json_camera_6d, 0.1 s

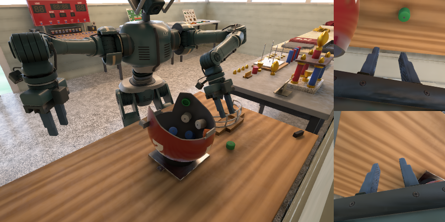R -298 41 519, -1 86 51, 8 -51 86, 40. L 230 6 723, 32 94 6, 83 -31 47, 40. Base. Camera 556, 0 -86 -51
{"right": {"position": [-0.298, 0.041, 0.519], "rotation": [-0.997, -0.045, 0.065, 0.079, -0.509, 0.857], "gripper": 0.040}, "left": {"position": [0.230, 0.006, 0.723], "rotation": [-0.463, 0.106, 0.880, 0.825, -0.312, 0.471], "gripper": 0.040}, "base": [0.000, 0.000, 0.000]}

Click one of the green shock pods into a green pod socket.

{"right": {"position": [-0.298, 0.041, 0.519], "rotation": [-0.997, -0.046, 0.065, 0.079, -0.508, 0.858], "gripper": 0.040}, "left": {"position": [0.244, 0.045, 0.764], "rotation": [-0.515, 0.143, 0.845, 0.782, -0.326, 0.532], "gripper": 0.040}, "base": [0.000, 0.000, 0.000]}
